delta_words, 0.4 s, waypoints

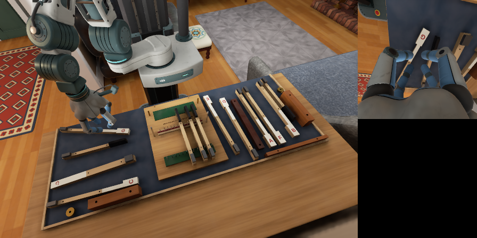R -319 524 345, 0 100 0, -35 0 -94, 34, tips 0 -27 157, 26 0 157, 0 27 157, -26 0 157. Base. Camera 621, -5 83 56, 100 6 0

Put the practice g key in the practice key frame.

R left 99 down 17 away 13 cw 26 close 1t500500500i500500500m500500500r499500500 B500500500
